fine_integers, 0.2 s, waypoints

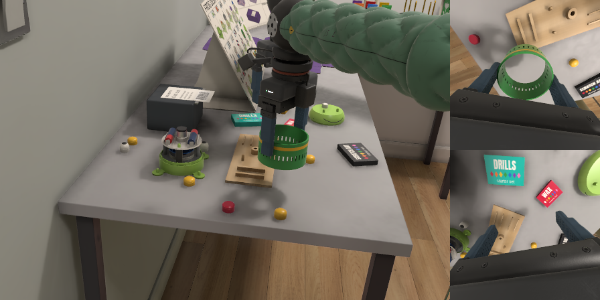R 683 -167 101, 0 1 -100, -91 -40 -1, 108. L 708 70 100, 0 1 -100, -69 -72 0, 87. Camera 863 858 474, -6 -89 -45, -100 4 4
68307,-16666,10125,-26266,17105,11,10781,70804,6997,9957,-29102,11737,92,8726

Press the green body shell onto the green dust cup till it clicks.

64023,-19810,9771,-25319,18620,47,10781,75457,4926,11215,-29101,11732,12,8487
